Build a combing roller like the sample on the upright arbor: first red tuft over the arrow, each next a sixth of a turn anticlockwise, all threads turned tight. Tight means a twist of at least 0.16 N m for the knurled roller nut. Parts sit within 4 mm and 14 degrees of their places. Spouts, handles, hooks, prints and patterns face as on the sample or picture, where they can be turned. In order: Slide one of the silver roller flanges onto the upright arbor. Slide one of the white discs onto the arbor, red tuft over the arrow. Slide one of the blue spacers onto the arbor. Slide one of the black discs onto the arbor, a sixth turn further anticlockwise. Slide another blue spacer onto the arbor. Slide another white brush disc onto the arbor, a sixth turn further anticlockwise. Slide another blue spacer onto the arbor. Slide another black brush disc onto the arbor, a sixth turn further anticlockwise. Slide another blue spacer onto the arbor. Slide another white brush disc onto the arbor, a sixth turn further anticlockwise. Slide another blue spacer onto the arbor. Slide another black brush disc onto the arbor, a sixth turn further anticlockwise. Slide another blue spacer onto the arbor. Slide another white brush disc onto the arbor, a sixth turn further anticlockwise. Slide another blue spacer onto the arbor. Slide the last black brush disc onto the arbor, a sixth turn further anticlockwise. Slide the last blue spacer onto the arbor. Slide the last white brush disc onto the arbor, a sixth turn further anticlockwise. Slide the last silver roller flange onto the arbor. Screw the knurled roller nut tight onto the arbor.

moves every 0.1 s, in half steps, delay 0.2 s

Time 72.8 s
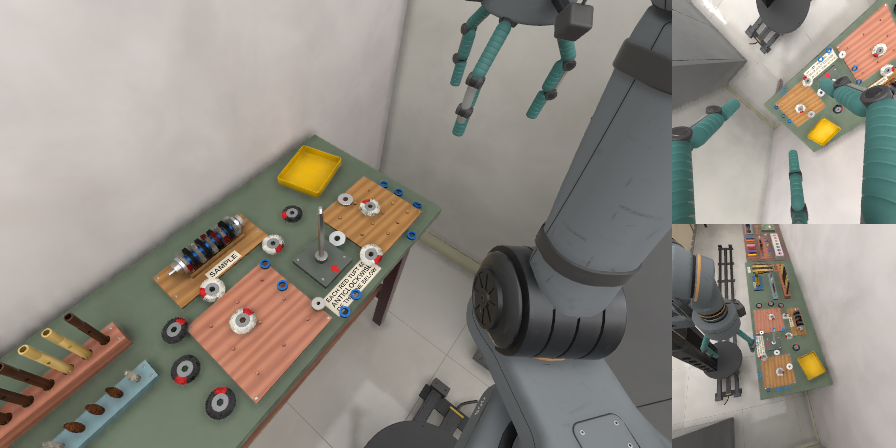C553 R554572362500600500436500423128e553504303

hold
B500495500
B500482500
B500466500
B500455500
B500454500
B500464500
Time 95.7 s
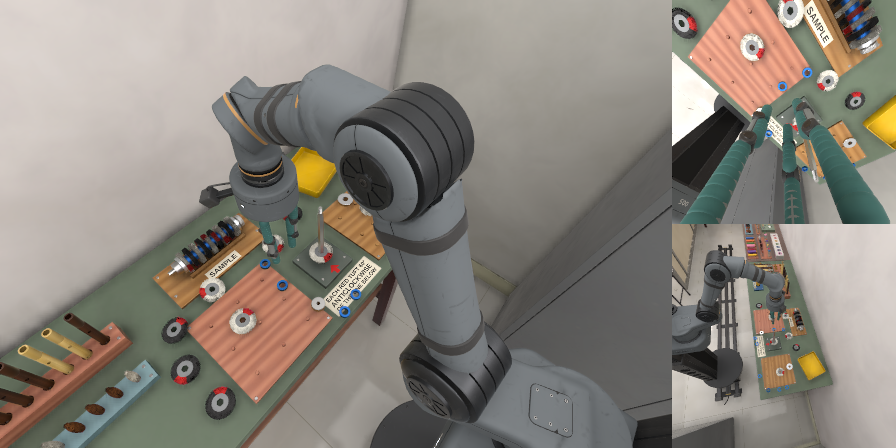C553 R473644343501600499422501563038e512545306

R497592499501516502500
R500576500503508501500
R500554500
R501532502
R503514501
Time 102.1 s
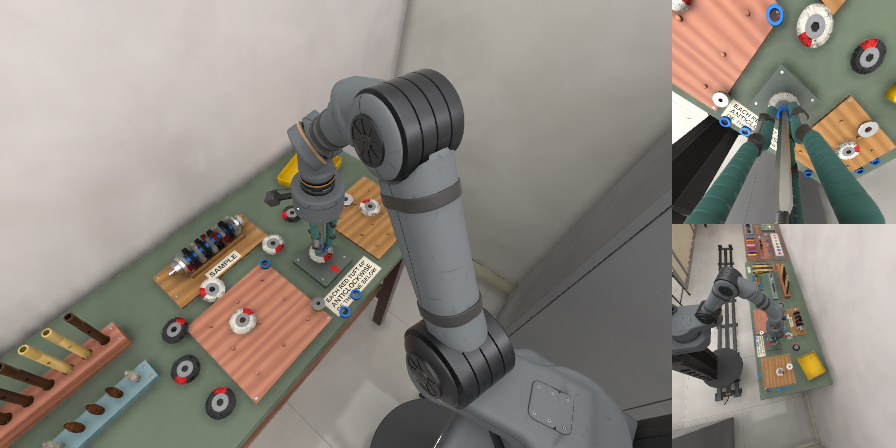C553 R494661360502600499430502572026e518550322

hold
hold
hold
R500484500500500500538
R500464500
R500436500
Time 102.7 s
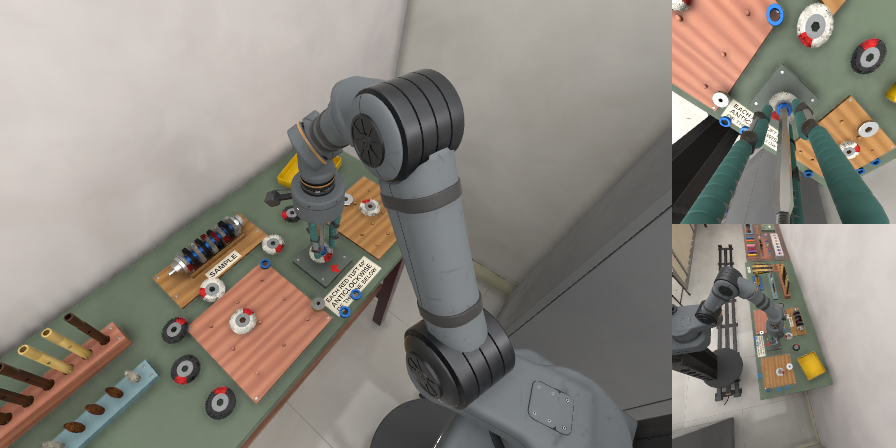C553 R494660360502600499430502572037e518549321

R500412500
R500398500500500500500
R500396500
R492402496499502498500
R479412488499506498500
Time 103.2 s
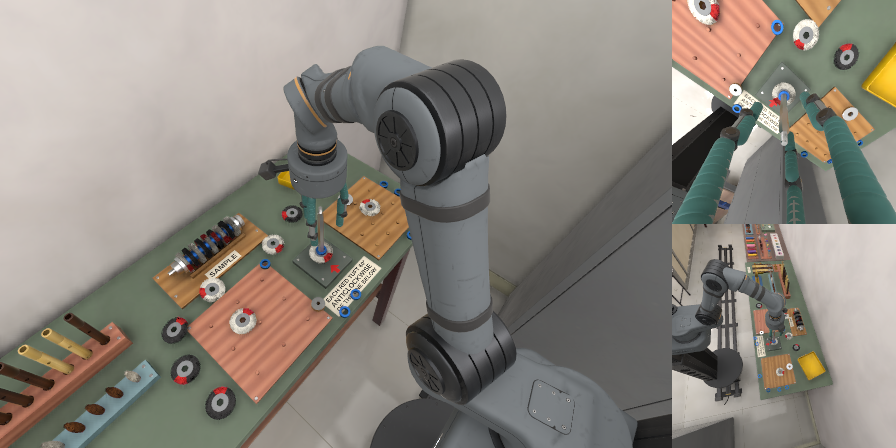C553 R494637360501600500430501572075e524543314

R451438471499506498500
R427466456499506498500
R412494448499508498500
R408512447499508498500
R410524447499508498500
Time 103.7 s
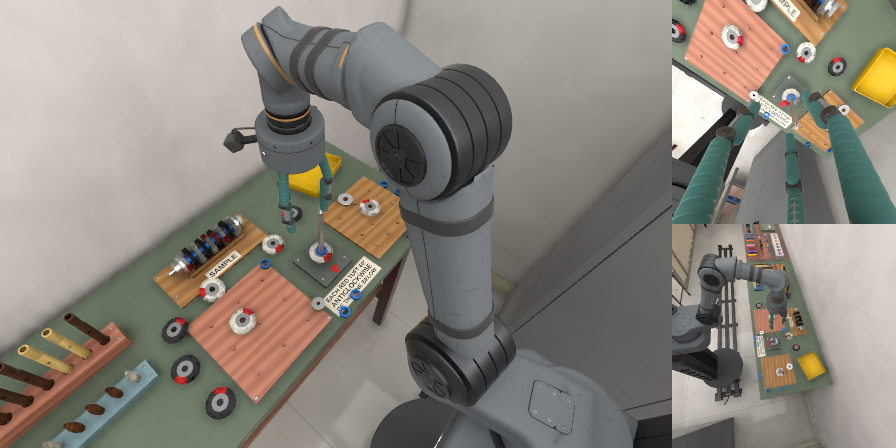C553 R480623352503600500435502576074e519543309

R412530446502508499500
R414534447502508499500
R414536447500506500500
R415540449500506500500
R415544451502508499500
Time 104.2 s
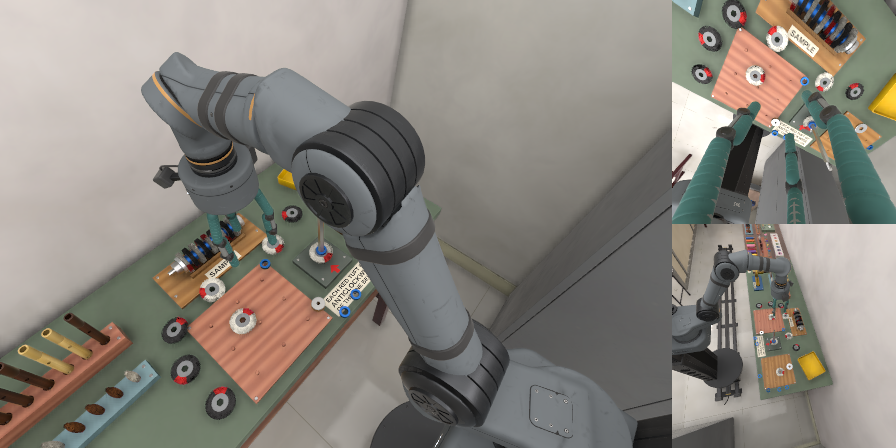C553 R457631337505600500440503580074e502550304

R418546452503508501500
R420550454501508502500
R423556455500506500500
R425562456502506499500
R431570461503508501500
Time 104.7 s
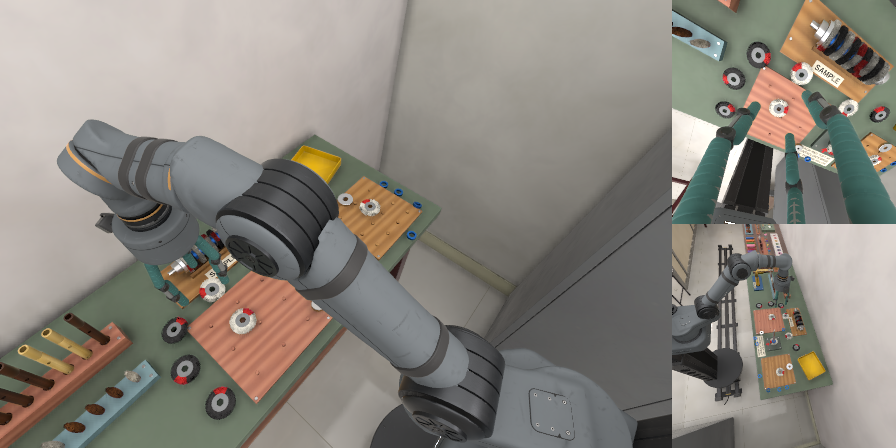C553 R435644323507600500446503584074e484564300

R443576466501508502500
R462576478501506502500
R478570490501504502500
R491552499501504502500
R497532503
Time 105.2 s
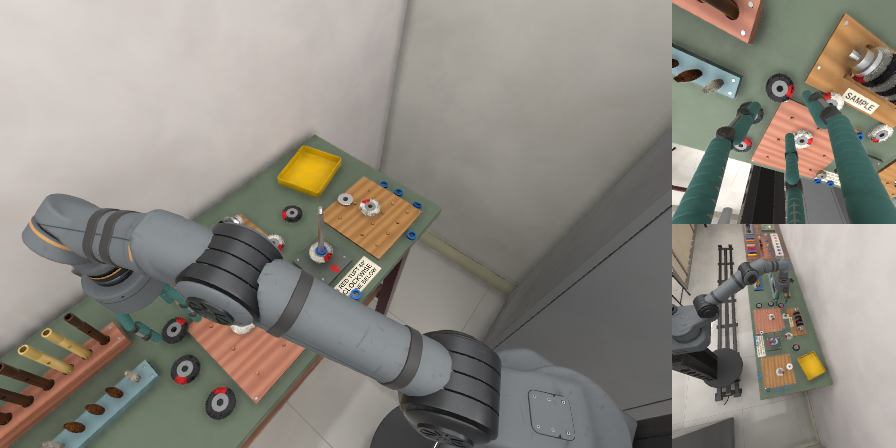C553 R423664315508600501452503588074e473581296

R498514501
hold
hold
hold
R501500502
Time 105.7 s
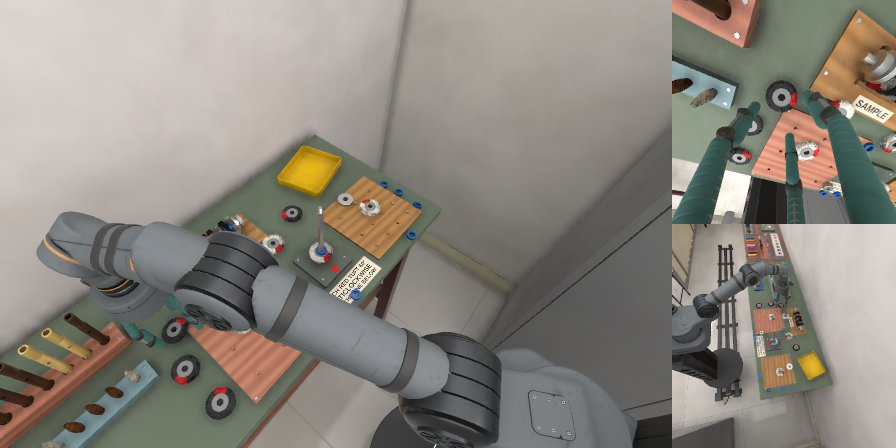C553 R422668315507600501453502588074e472583296

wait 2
R502508499
R502516499
R502522499
R502522499500502500500
R502520499
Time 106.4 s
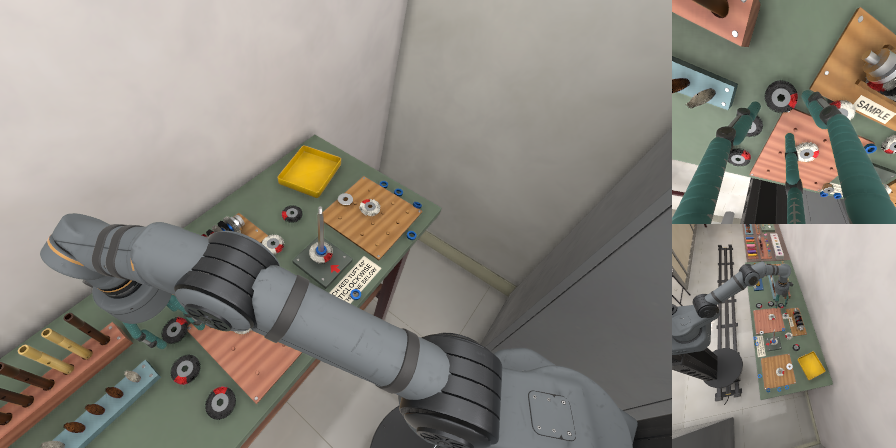C553 R423670315507600501452502588074e472583296

R500516500
R501510502
hold
R500500500
hold
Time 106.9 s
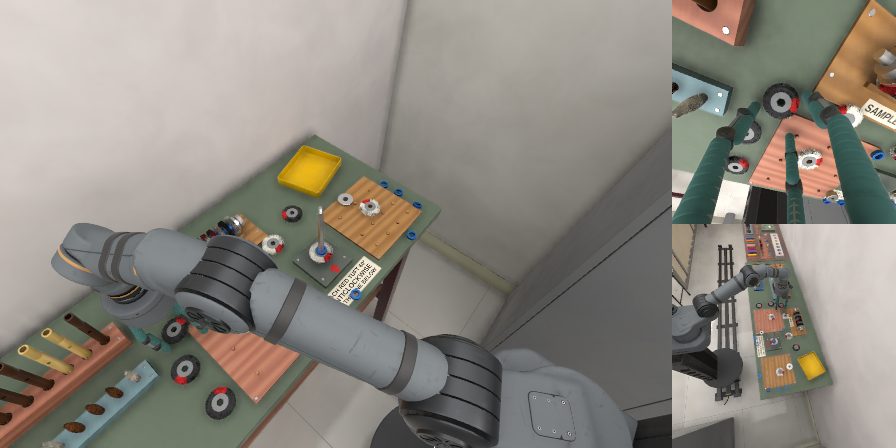C553 R423675315507600501453502588074e472584296

R500500500500500500485
R500500500
hold
hold
hold
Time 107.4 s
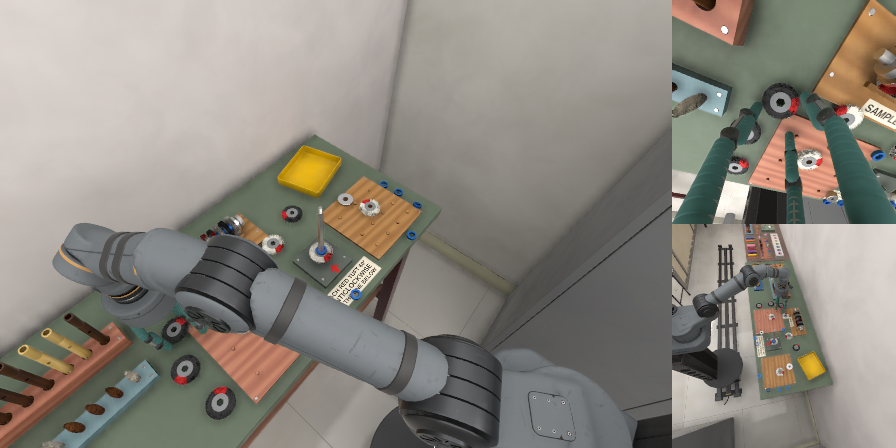C553 R423674315507600501453502588064e472584296

hold
R500500500500500500495
hold
hold
hold
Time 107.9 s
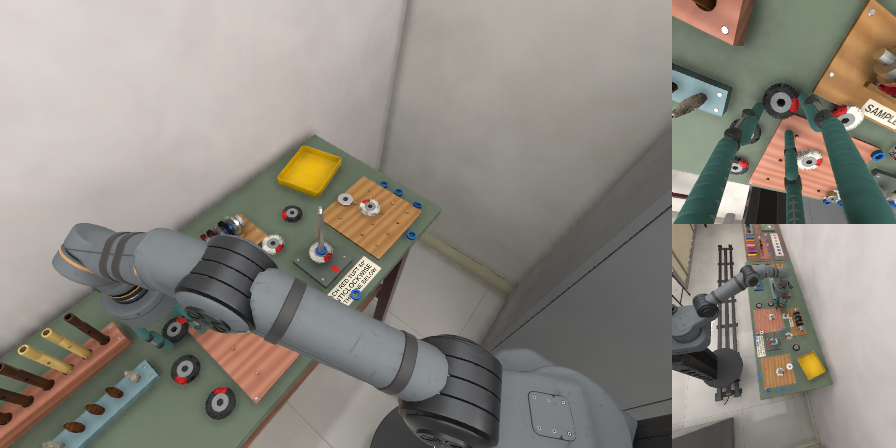C553 R423674315507600501453502588063e472584296

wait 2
R500484500
R503464501500502500500
R521442512501510502500
R546430525503518503500
R565426534503522503500
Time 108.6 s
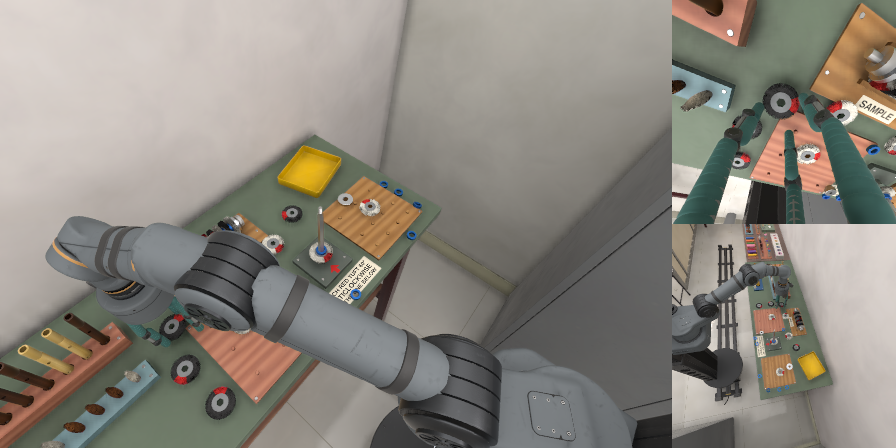C553 R424668316506600501456502590063e474579296

R575430537503522503500e560422498
R578436540501522504500
R580438540501522502500
R582440541503522501500
R583442545503522501500
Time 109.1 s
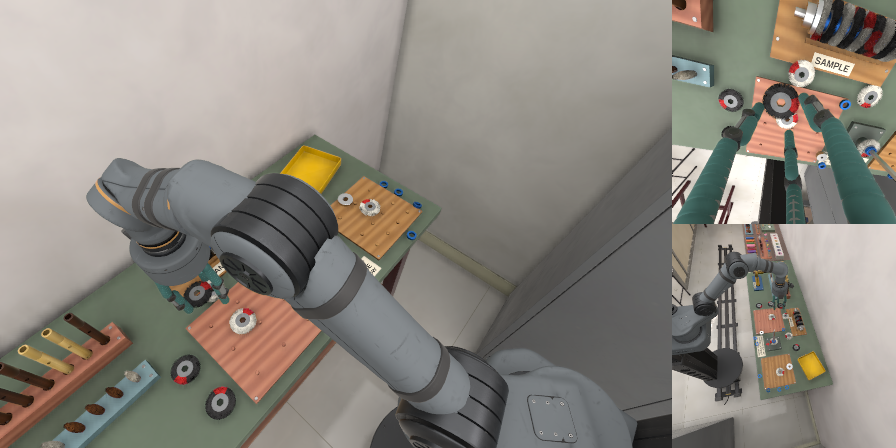C553 R443649326501600503475498597063e491557296

R583444543501522502500
R583444545501522502500
R583446545501522502500
R585448544501522504500
R585450544501522504500
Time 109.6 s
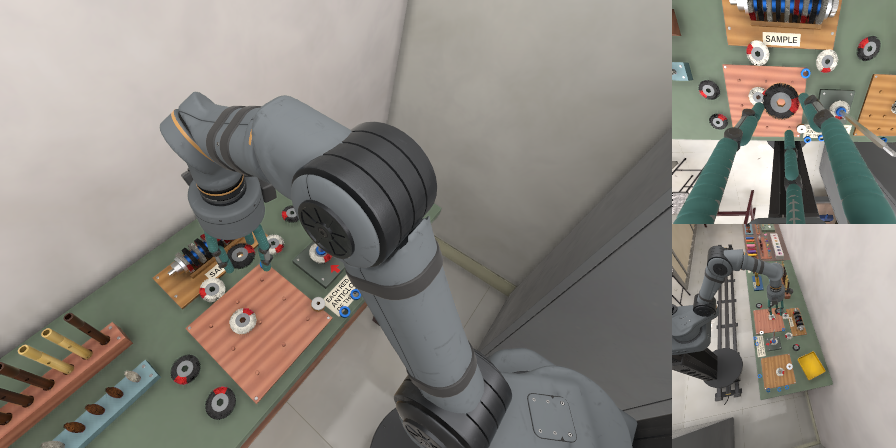C553 R465633339498600505496495600063e509545297

R586450546501522502500
R586454548499522503500
R586460546499522504500
R578474540499520504500
R565490534501516502500
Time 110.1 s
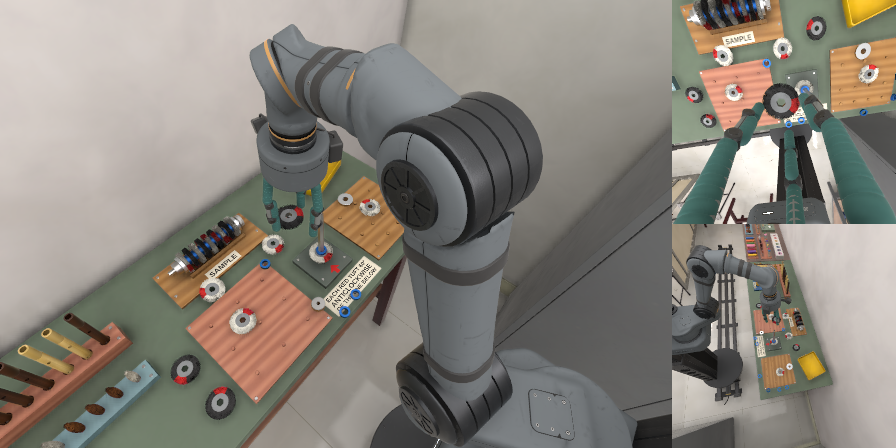C553 R488621351494600506516495599063e525539297

R540508521500512500500
R516518510500506500500
R503516503
hold
hold
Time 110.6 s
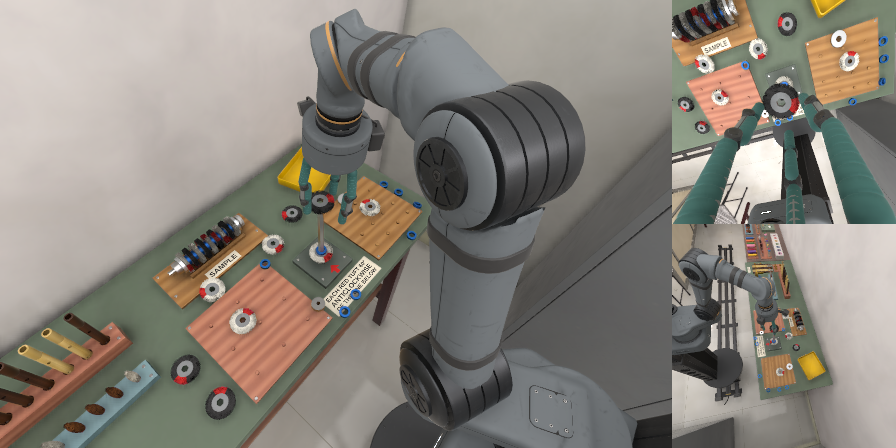C553 R498622356493600506525496597063e529539299

hold
hold
R500510500501502502500
R500520500501504502500
R500528500
R500530500
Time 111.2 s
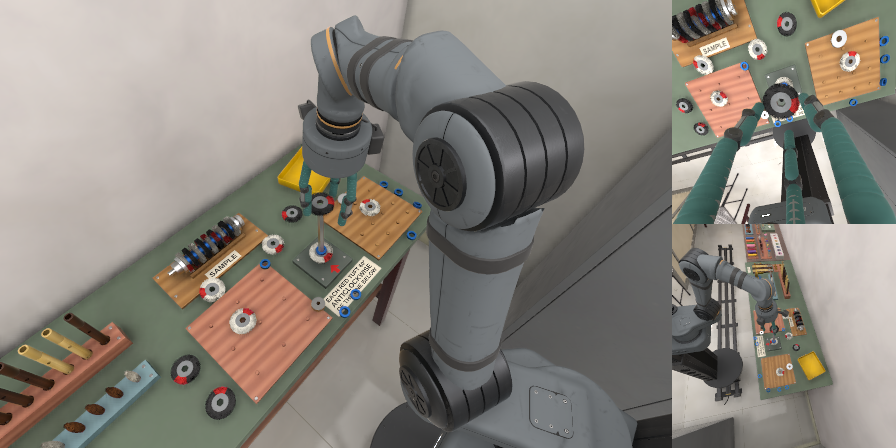C553 R498624356493599507527496596063e528539299

R500534500
R500536500
R500552500
R500572500
R500586500
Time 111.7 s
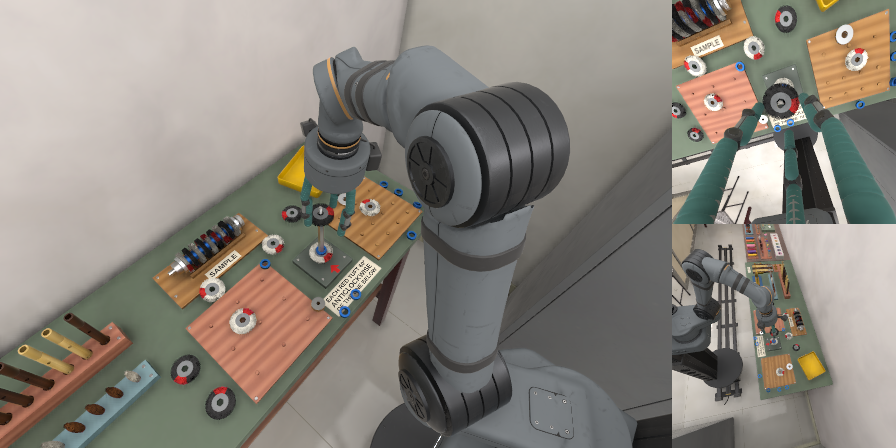C553 R498633356493599507527495596063e527540300

R500588500
R500582500
R502574499
R502554499
R500532500502500499513
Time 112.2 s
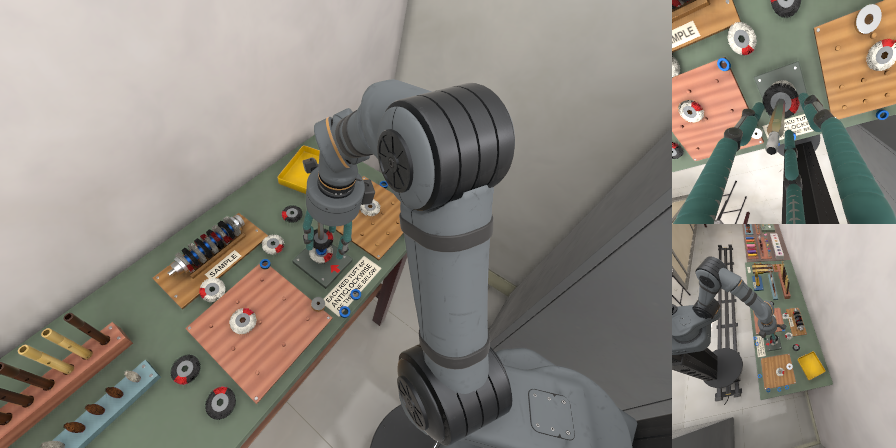C553 R498655356493600506527496596063e523544308

R500514500
R500506500
hold
R500500500
hold
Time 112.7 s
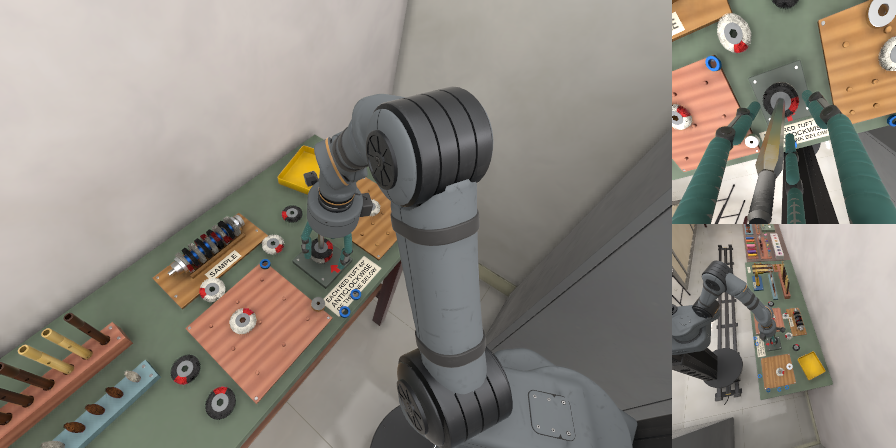C553 R498662356493599507527495596076e521548312

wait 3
R500484500
R500464500
R500436500
R500416500500500500462
R500404500
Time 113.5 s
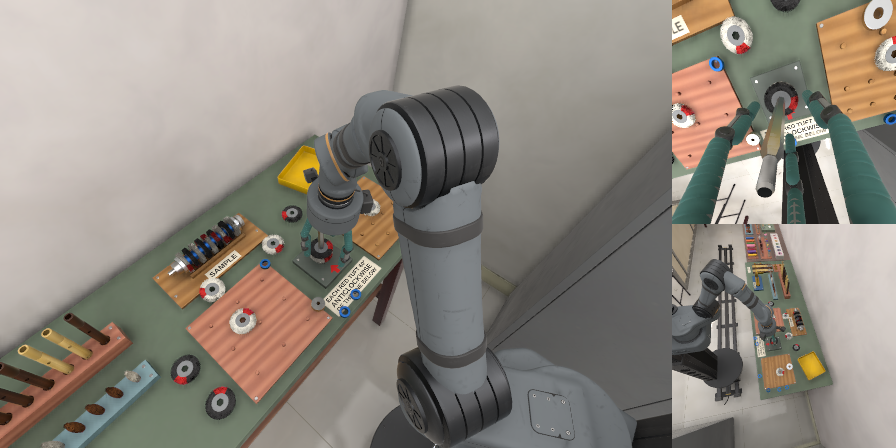C553 R498656356493599507527495596076e523545308

R500406500
R496424499497498499500
R487448500497494499500
R465488501497488497500
R443526499497484497500
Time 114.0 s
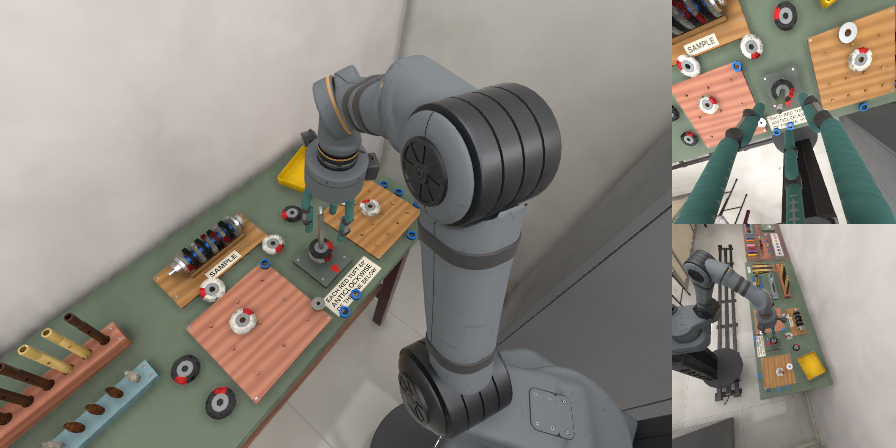C553 R497634356493599507526495596053e527540301

R427554500498478494500
R410570495496474495500
R418572499497472497500
R425572501497472499500
R427574502497474499500
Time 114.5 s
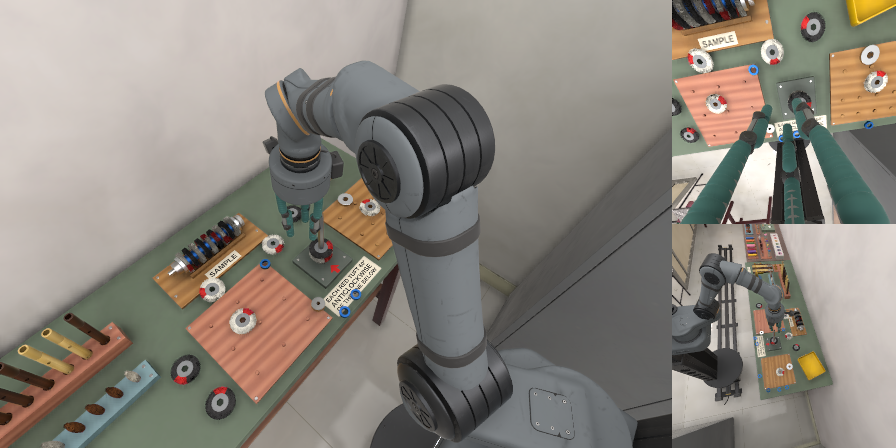C553 R483641356497600504510496599038e516546308

R429576499497474497500
R439572500497476499500
R456562501498480501500
R477544501500486500500
R490530501500492500500
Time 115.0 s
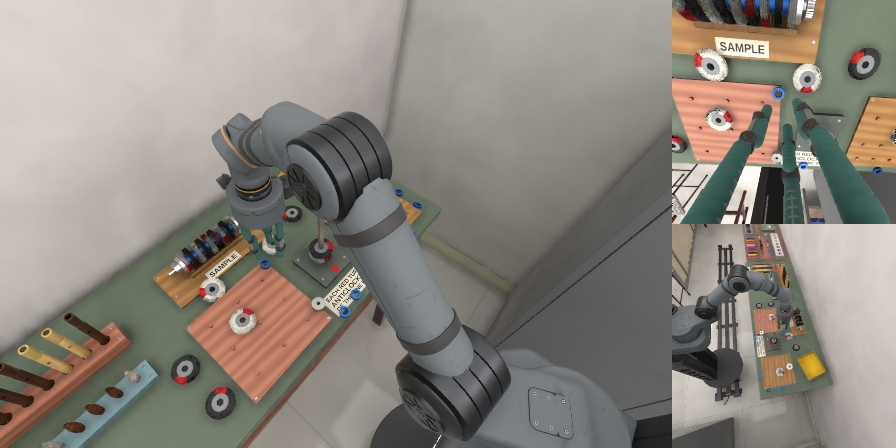C553 R463663356500600500484500599038e499562319

R496516501
hold
R500500500
hold
hold
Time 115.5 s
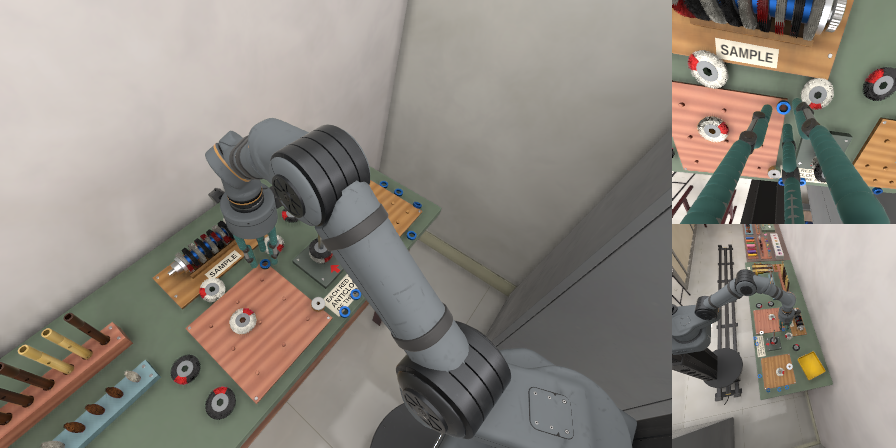C553 R461668356501600500479501598038e497565320

hold
R500508500
R500516500
R500522500
R500524500
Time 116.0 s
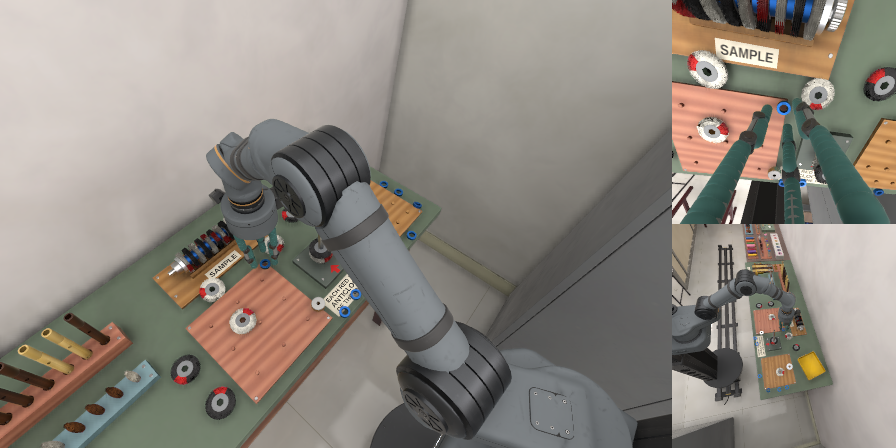C553 R461670356501600500479500598038e496566320

R500520500
R500514500501500502482
R500508500
hold
hold
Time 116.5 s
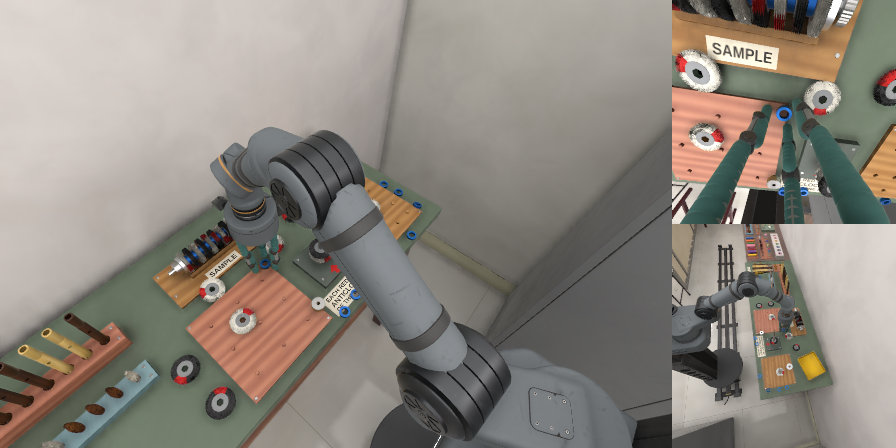C553 R461674356500600500479500598037e496568321

R500500500
hold
hold
R500484500500500500494
R500462500
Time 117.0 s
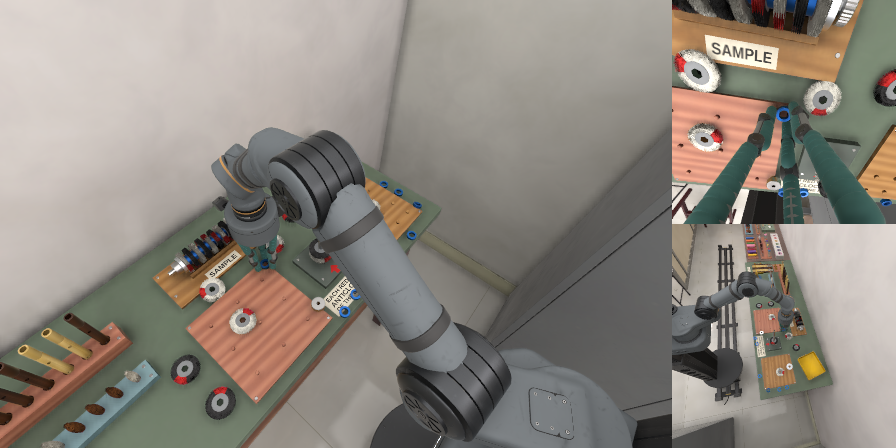C553 R461674356500600500479500598024e496568321

R504430501
R511406503
R524396503499500498500
R535396504
R545398505
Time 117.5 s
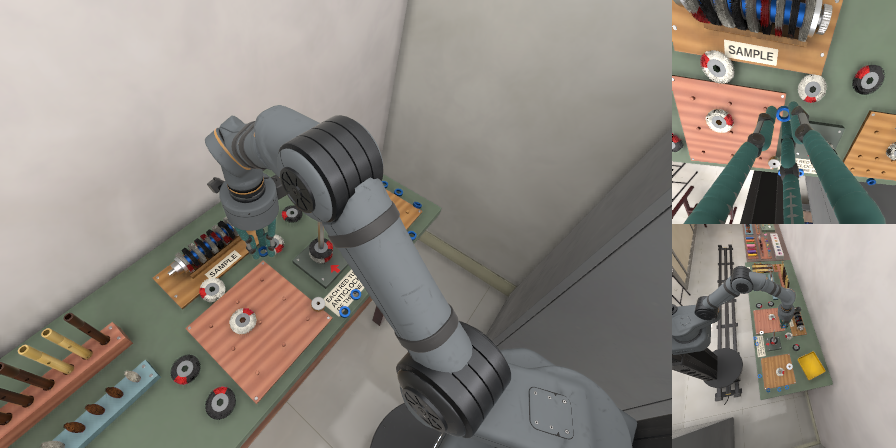C553 R462658356499600500479499598023e500561318

R554402506
R565408507
R569414507
R574420508
R576430509
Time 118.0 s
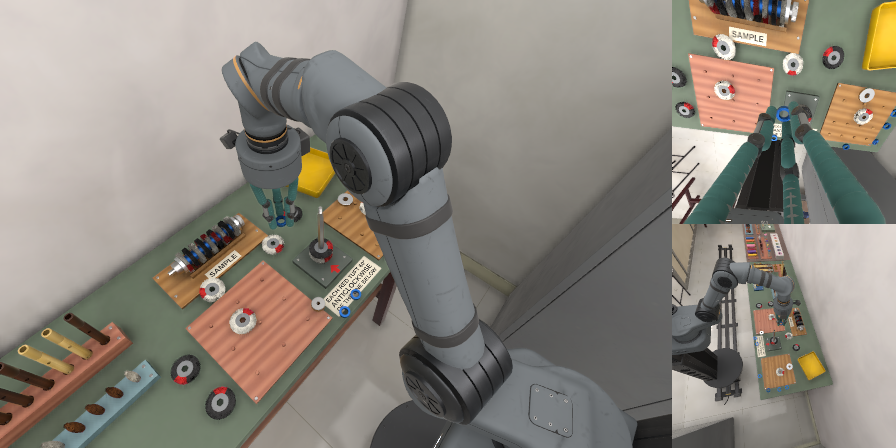C553 R478629358499600501479499598023e515546312

R569456507
R556484505
R535510504
R513520502
R503516501
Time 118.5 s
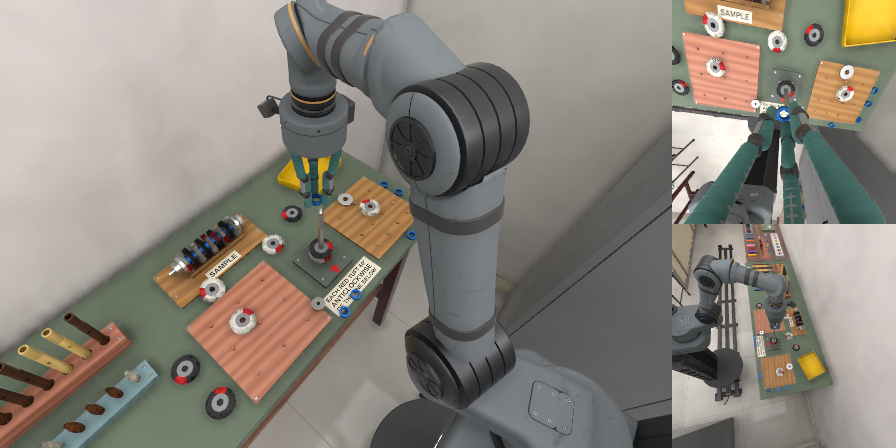C553 R494620360500600500479500598023e525541310

R500506500
hold
hold
hold
R500510500
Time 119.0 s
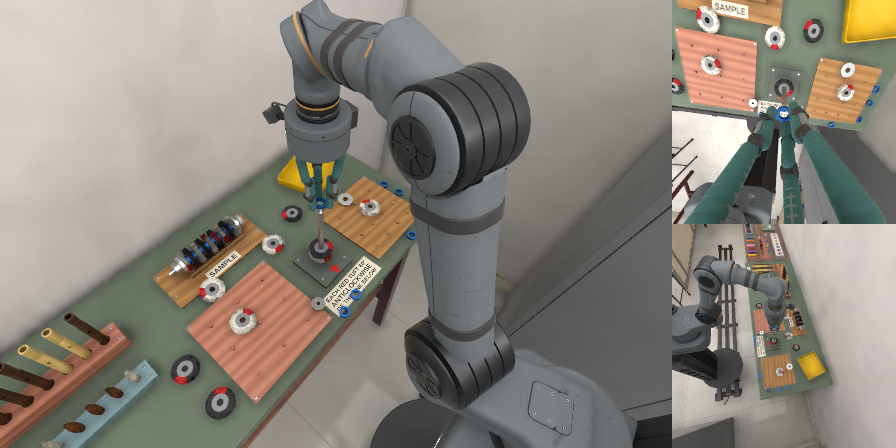C553 R494622360500600500479500598023e525542310

R500518500499500498500
R501528502
R501534502
R500540500
R500546500
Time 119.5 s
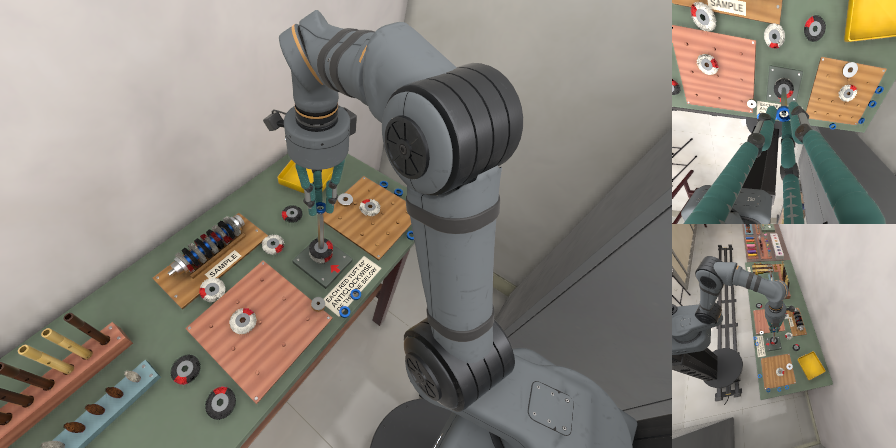C553 R494628360501600499479501598023e524542311

R500558500
R500572500
R500580500
R500580500
R500574500
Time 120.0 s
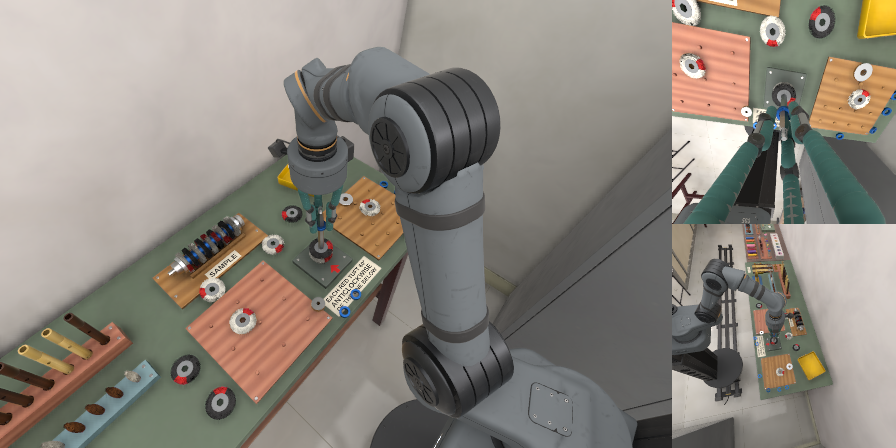C553 R494645360501600499479501598023e521546315

R500562500
R500544500
R500526500500500500513
R502512499
R500506500
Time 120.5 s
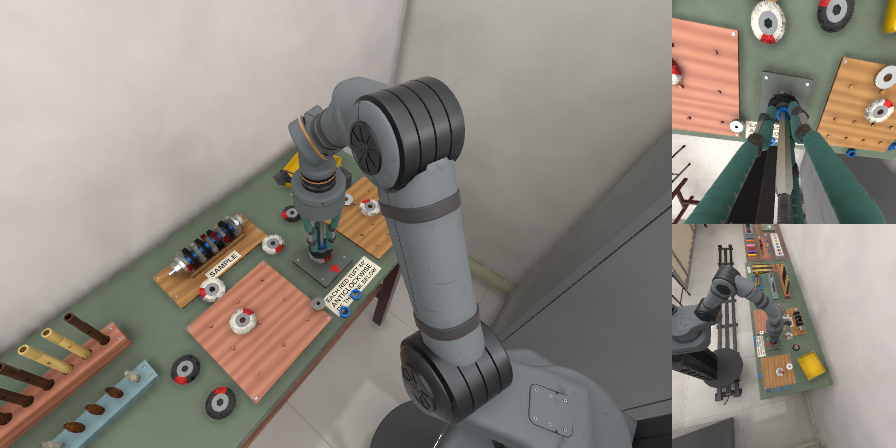C553 R494660360501600499479501598024e517550320

R500502500
hold
hold
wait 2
R500484500500500500531
R500462500
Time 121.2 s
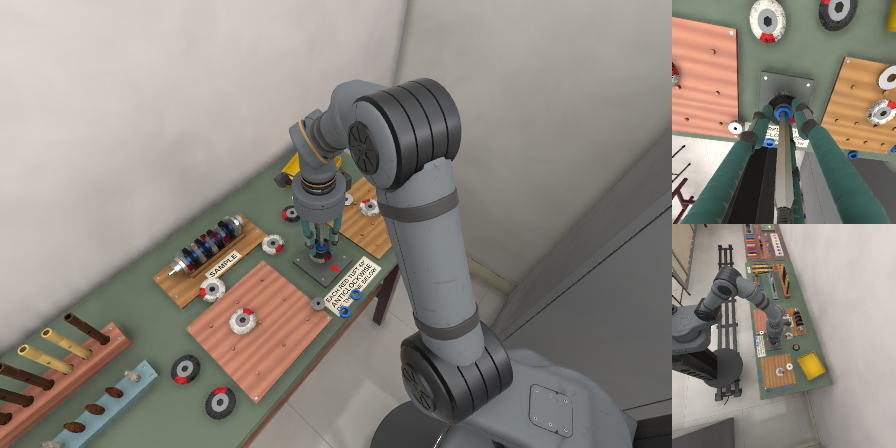C553 R494660360501600499479501598037e517551320

R500434500
R500410500
R500396500
R501394502
R503396501500496500500
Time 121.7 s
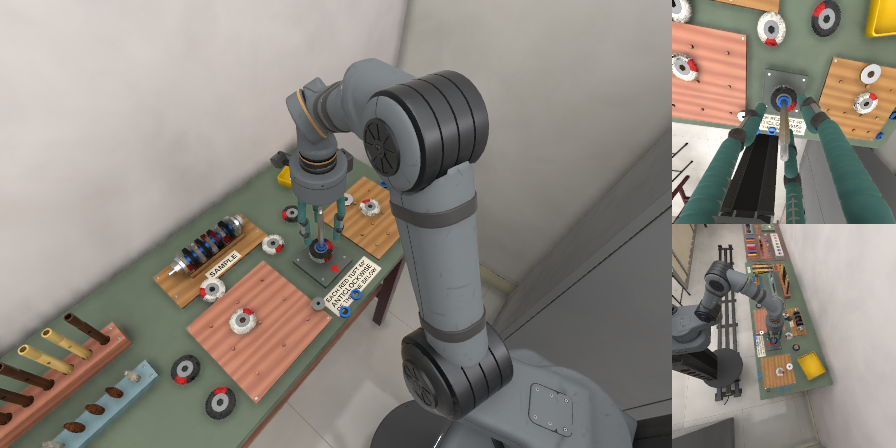C553 R494641360501600500479501598065e522545314

R507402508500492500500
R520426525498488501500
R535460545498486501500
R550500566498484501500
R559530576497482499500
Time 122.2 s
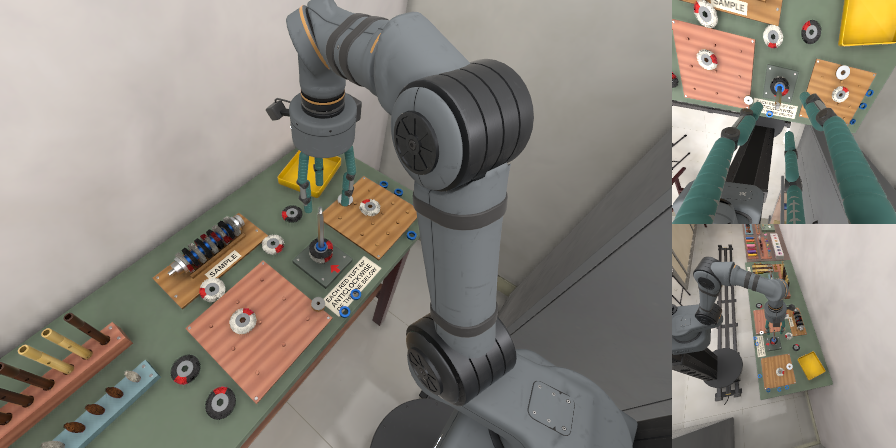C553 R497620364500600500473500596068e526542312

R560550578500482500500
R557560574502482499500
R555564567502482499500
R551568563501482502500
R547576563501484502500
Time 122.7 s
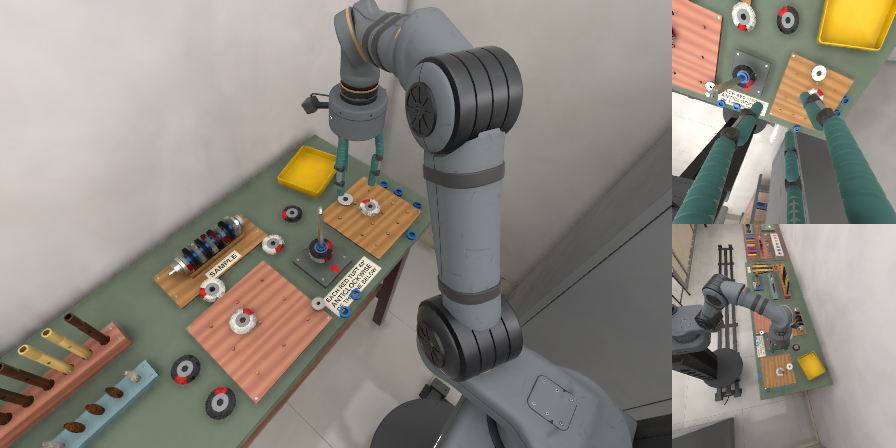C553 R514633385501600499456501590068e533548331

R546580559503484501500
R538588549503482501500
R531590538503482501500
R521586527502484499500
R511574515502488499500
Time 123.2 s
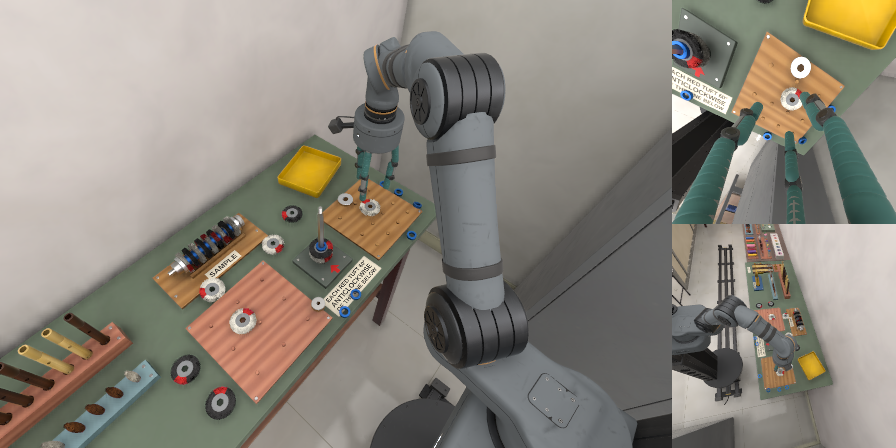C553 R525655399500600499442501581068e537558347

R504554507503492501500
R501532502503494501500
R500514500
hold
hold
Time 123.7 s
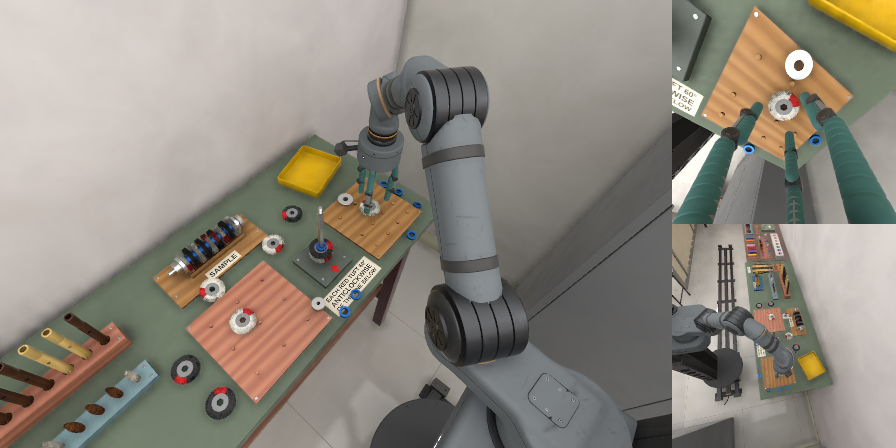C553 R526668401500600499436500576068e537564352

hold
hold
R498508501
R498518501
R500522500
R500522500
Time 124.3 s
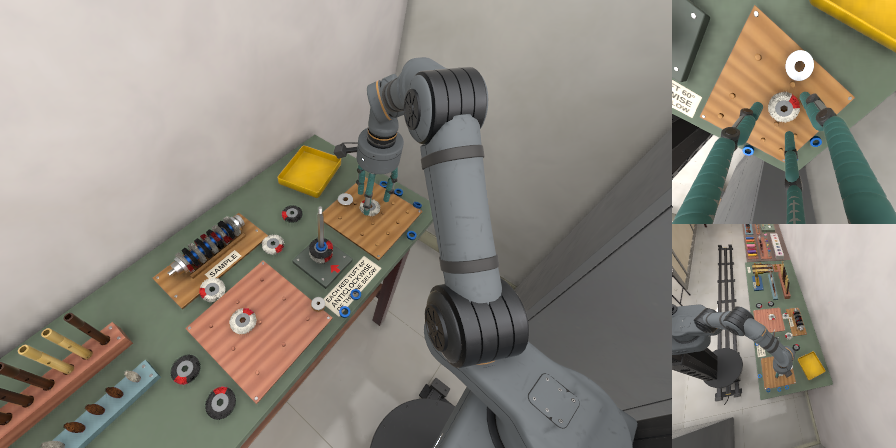C553 R526670401500600499436500576068e537565352

R500520500
R500516500500500500482
R500508500
hold
R500500500
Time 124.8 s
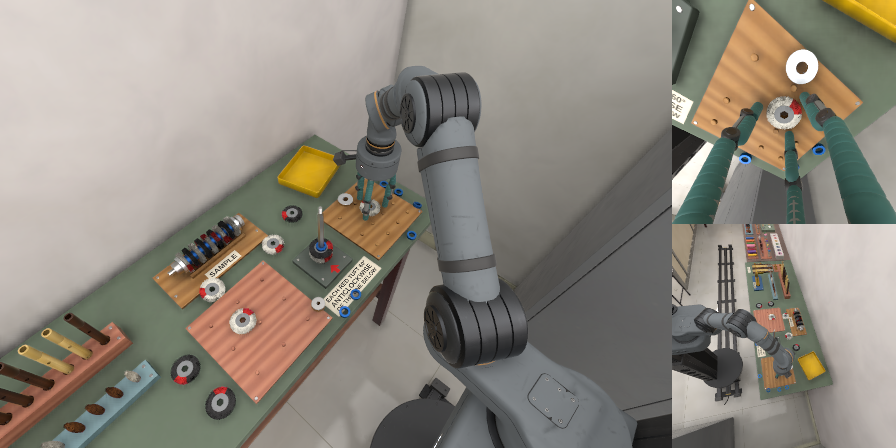C553 R526674401500600499436500576062e537567354

hold
R500500500500500500493
hold
hold
R500484500500502500500
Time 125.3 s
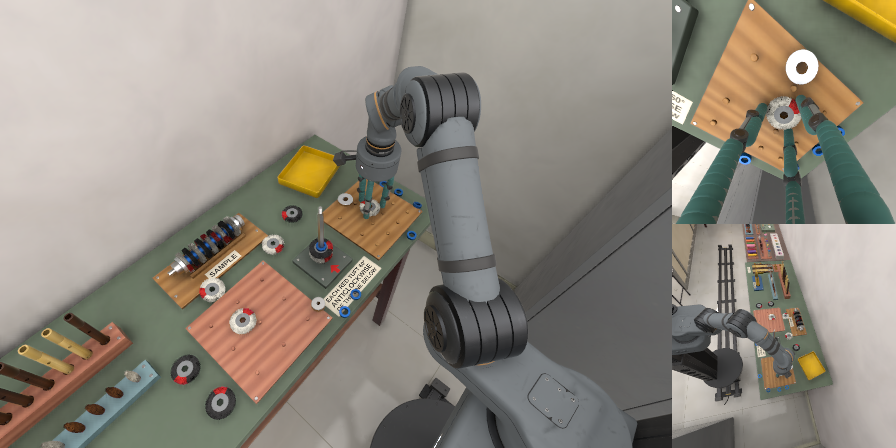C553 R526674401500600499436500576053e537567354

R500462500500504500500
R496432495500512500500
R491410486500520500500
R480400475500524500500
R472402463499524498500
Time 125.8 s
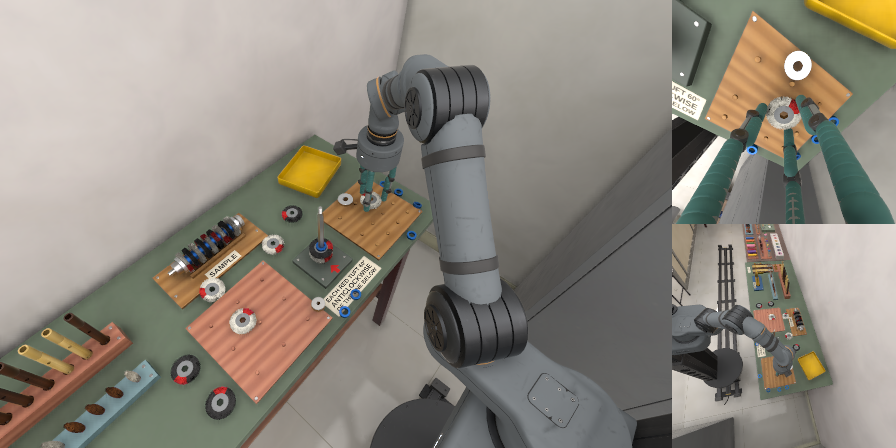C553 R525661400499600500443499582053e537560348

R462408453497526499500
R455416445497526499500
R451422438497526499500
R447426433498524501500
R445432431498524501500
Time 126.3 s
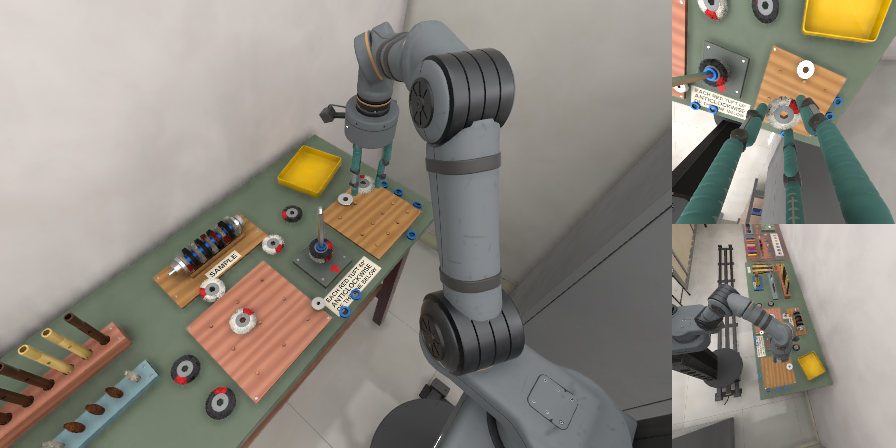C553 R515636387500600500464500593053e533548332

R444436430497526499500
R441442426497526499500
R439452425497524499500
R445474433498522501500
R458496446500518500500
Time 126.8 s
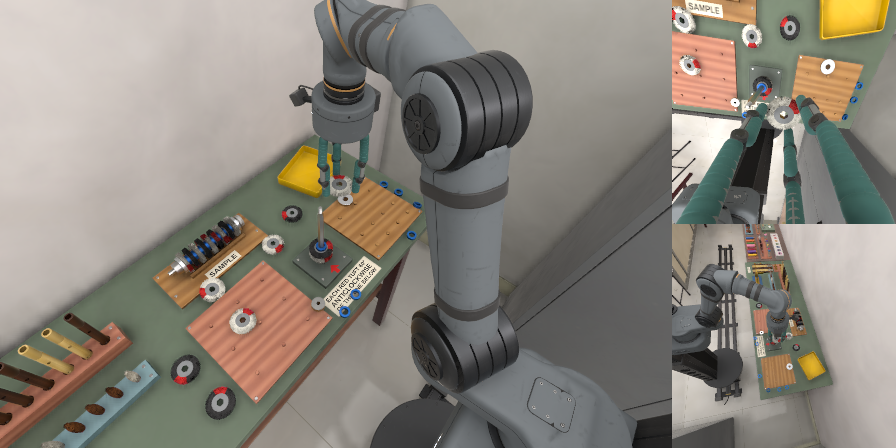C553 R500620368500600500486500599053e528542316

R475512468500512500500
R489520487498508501500
R497516499498504501500
hold
hold
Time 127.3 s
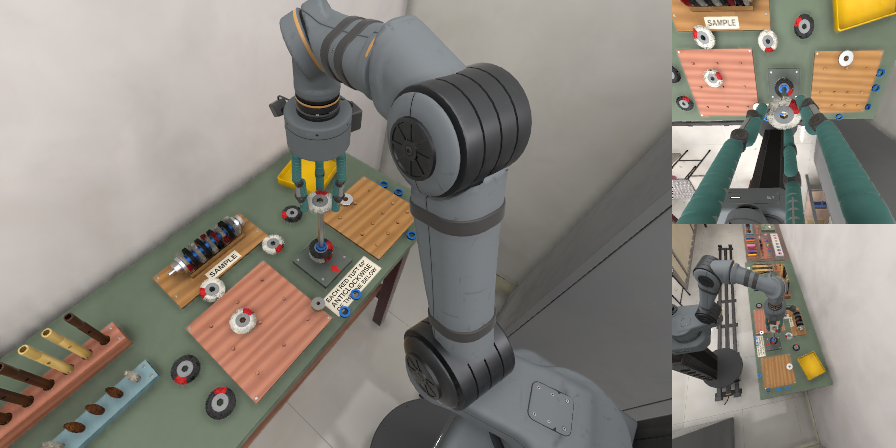C553 R494622360500600500497500600053e525542310

hold
hold
hold
R500502500500504500500
R500506500500506500500
R500508500500508500500
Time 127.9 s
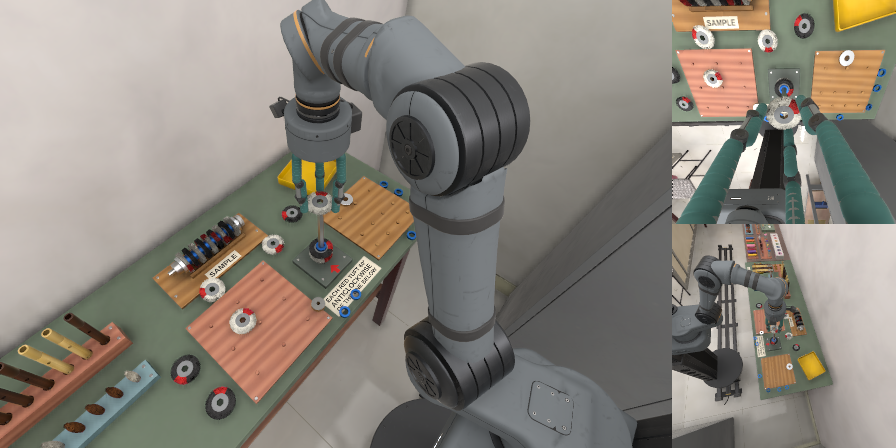C553 R494622360500600500497500600053e525542310

R502510499499508498500
R502516499499506498500
R501524502500504500500
R500530500
R500534500
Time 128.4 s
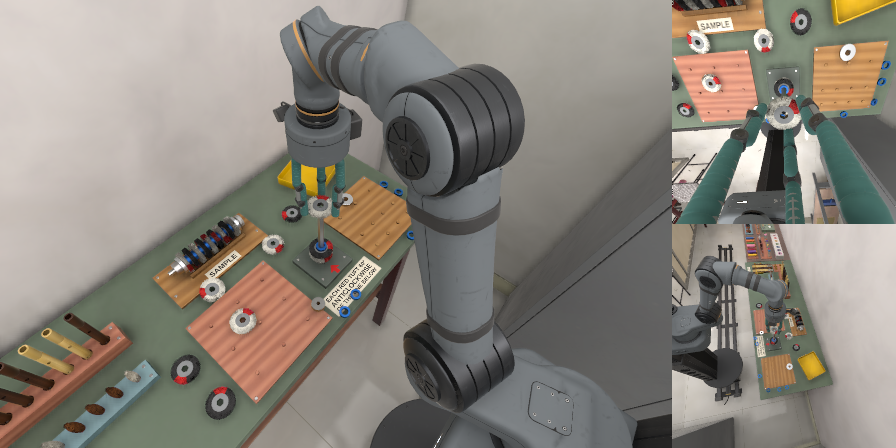C553 R494625360501600499504501600053e524542311

R500544500
R500558500
R500574500
R500584500
R500584500
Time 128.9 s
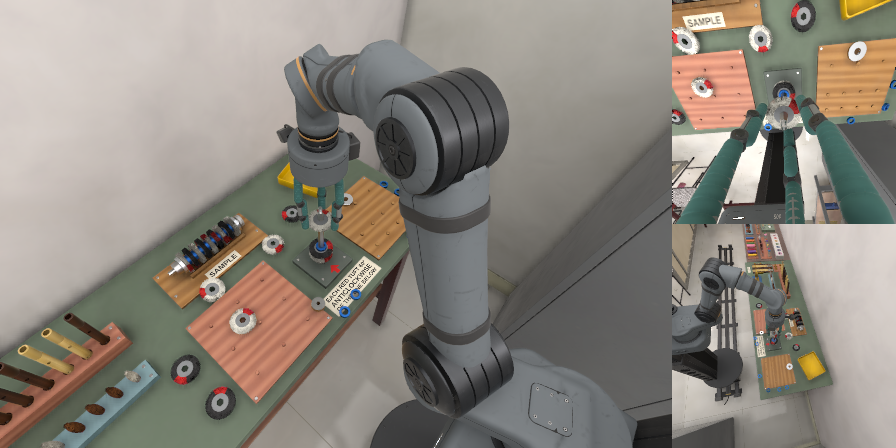C553 R494640360501600499504501600053e522545313

R500574500
R502554499
R500532500500500500512
R500514500
R500506500
